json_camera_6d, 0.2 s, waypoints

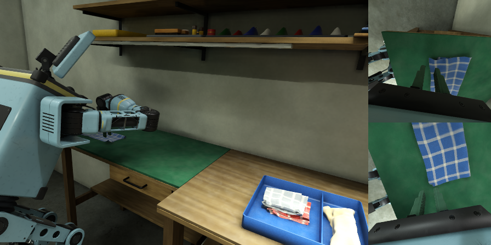R -444 67 1363, -10 88 47, 56 -34 75, 23. L -676 16 1489, 15 94 29, 68 -32 67, 23. Base. Camera 513, 5 -96 -27
{"right": {"position": [-0.444, 0.067, 1.363], "rotation": [-0.821, -0.339, 0.460, 0.563, -0.340, 0.753], "gripper": 0.023}, "left": {"position": [-0.676, 0.016, 1.489], "rotation": [-0.721, -0.094, 0.686, 0.676, -0.315, 0.666], "gripper": 0.023}, "base": [0.000, 0.000, 0.000]}

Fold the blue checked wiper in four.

{"right": {"position": [-0.444, 0.066, 1.362], "rotation": [-0.791, -0.346, 0.505, 0.605, -0.315, 0.732], "gripper": 0.026}, "left": {"position": [-0.670, 0.015, 1.490], "rotation": [-0.607, -0.139, 0.782, 0.784, -0.270, 0.560], "gripper": 0.023}, "base": [0.000, 0.000, 0.000]}
